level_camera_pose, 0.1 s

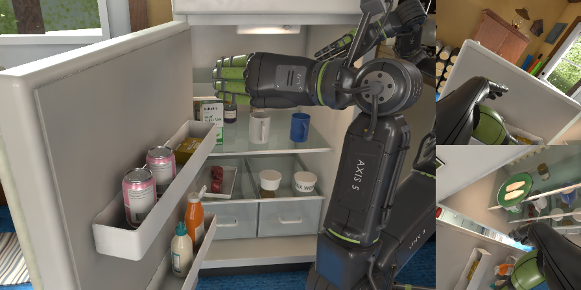R 314 191 1031, -87 36 -33, -17 42 89, 96, tips 15 -12 123, 21 106 124, 4 106 125, -13 107 122, -28 104 102. L 61 143 581, -20 29 94, 97 16 16, 96, tips 15 12 123, 21 -106 124, 4 -106 125, -13 -107 122, -28 -104 102. Camera 1237, 0 43 90, 100 0 0
R579548508413536467483542589096t500500500i500500500m500500500r500500500l500500500 L515536395480529594597516516096t500500500i500500500m500500500r500500500l500500500

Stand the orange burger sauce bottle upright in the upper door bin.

R579550508413536467484542589096 L515538395
